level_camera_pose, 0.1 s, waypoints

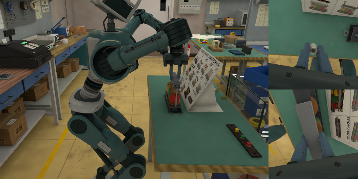R 210 375 1103, 0 100 0, 100 0 -3, 26. L 195 373 1361, 13 99 -2, -16 0 -99, 17. Base. Camera 525, 0 37 93, 100 0 0
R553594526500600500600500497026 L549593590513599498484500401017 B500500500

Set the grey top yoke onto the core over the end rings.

R552598526500600500600500497018 L549593590513599497484500401014
